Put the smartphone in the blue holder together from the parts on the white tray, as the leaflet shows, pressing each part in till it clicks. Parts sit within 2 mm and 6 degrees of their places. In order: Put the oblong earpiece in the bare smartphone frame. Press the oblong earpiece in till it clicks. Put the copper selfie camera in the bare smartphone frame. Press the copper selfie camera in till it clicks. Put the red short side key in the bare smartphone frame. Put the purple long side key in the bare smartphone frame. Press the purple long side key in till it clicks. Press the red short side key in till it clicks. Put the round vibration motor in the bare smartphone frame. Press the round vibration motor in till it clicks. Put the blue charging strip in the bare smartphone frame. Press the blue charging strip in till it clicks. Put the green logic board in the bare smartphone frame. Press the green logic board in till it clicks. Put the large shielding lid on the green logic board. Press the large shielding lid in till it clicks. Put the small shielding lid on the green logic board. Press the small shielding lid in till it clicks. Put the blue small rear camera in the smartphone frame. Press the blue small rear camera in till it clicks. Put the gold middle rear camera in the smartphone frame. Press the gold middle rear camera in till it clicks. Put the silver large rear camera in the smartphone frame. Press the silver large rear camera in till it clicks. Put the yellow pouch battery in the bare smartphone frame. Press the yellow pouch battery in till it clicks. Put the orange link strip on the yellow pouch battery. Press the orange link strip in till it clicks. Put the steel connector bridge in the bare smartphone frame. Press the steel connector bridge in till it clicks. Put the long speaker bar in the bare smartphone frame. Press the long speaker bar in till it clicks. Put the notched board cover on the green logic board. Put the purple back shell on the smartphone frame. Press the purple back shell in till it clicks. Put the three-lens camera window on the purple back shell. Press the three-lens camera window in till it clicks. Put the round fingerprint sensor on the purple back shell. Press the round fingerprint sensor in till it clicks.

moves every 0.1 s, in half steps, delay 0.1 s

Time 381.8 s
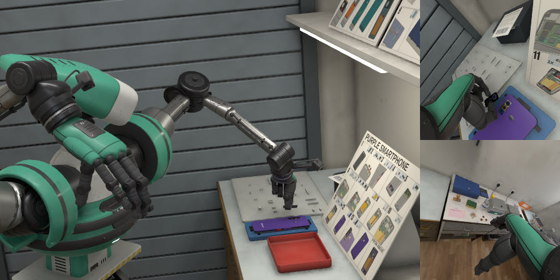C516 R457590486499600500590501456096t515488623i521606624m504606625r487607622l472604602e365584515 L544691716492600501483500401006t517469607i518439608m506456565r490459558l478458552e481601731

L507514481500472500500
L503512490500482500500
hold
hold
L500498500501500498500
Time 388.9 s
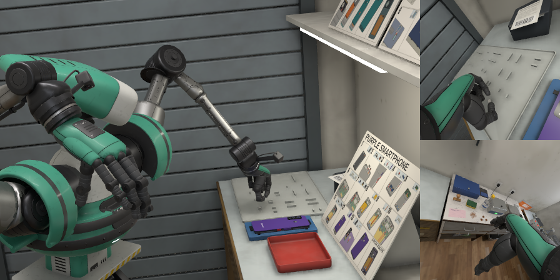C516 R457590486499600500590501456096t515488623i521606624m504606625r487607622l472604602e365584515 L526691741500600499460500408008t517469607i518436608m506456574r490459565l479461559e462577726

L487516518502506501500
hold
hold
hold
L500512500
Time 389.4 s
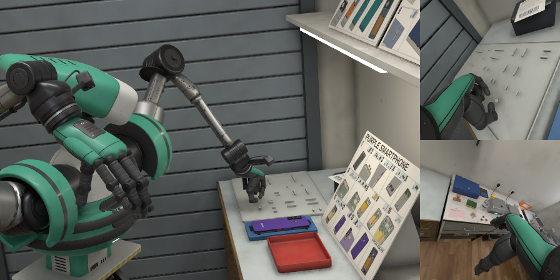C516 R457590486499600500590501456096t515488623i521606624m504606625r487607622l472604602e365584515 L522694746500600500455500411008t517469607i518436608m506456574r490460566l479461560e462576726

L502524501
L503528502
L503522502
L502516501
L500510500501498498500
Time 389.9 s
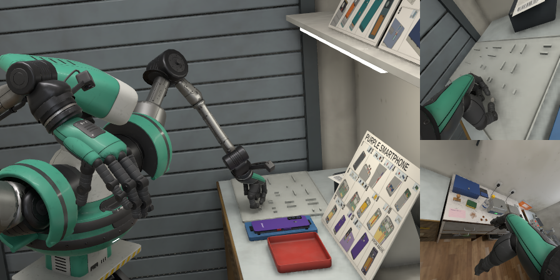C516 R457590486499600500590501456096t515488623i521606624m504606625r487607622l472604602e365584515 L522699746500600500455500411008t517469607i518436608m506456574r490460566l479461560e464580728

hold
hold
hold
Lt500495500i500505500
hold
Li500506500
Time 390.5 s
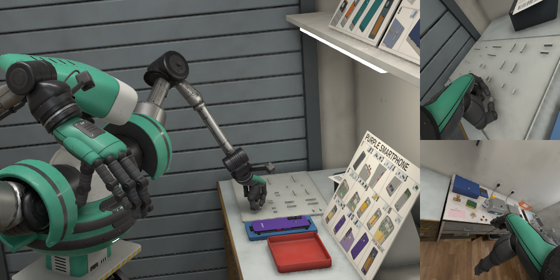C516 R457590486499600500590501456096t515488623i521606624m504606625r487607622l472604602e365584515 L522700746500600500456500410004t517467607i518439608m506456574r490460566l479461560e464582729

Li501506500
Lt500499500i501506500
Lt500503499i500501499
Lt500500498i500503497m500500499r500500499l500500499
Lt501498498i501504497m500500497r500500497l501500497
